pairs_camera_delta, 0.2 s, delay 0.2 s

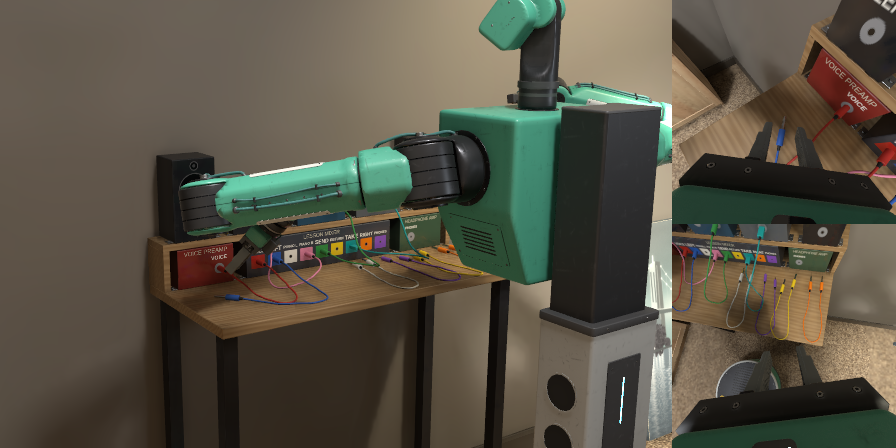R 432 -138 2189, -38 80 46, 59 -18 79, 37. L -232 95 2037, -64 71 30, 21 -20 96, 34. Base. Camera 632, 1 -97 -22

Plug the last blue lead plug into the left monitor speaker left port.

R: position x=+0 y=+0 z=+0 | L: position x=+1 y=+46 z=+11 rotation rx=+0.3 ry=+2.1 rz=+0.5 | base forward=+0 left=+0 turn_left=+0.0
